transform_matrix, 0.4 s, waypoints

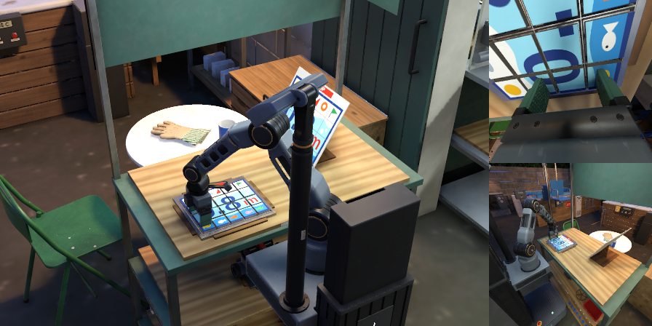R 419 240 53, 0 -1 -100, -100 1 0, 80. Base. Camera -1122 898 1419, 72 -39 -57, -48 -88 -1
matrix: -0.014 -1.000 -0.003 0.419 -1.000 0.014 -0.007 0.240 0.007 0.003 -1.000 0.053; gripper: 0.080
base: 0.000 0.000 0.000

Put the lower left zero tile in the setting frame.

matrix: -0.014 -1.000 -0.003 0.409 -1.000 0.014 -0.007 0.234 0.007 0.003 -1.000 0.132
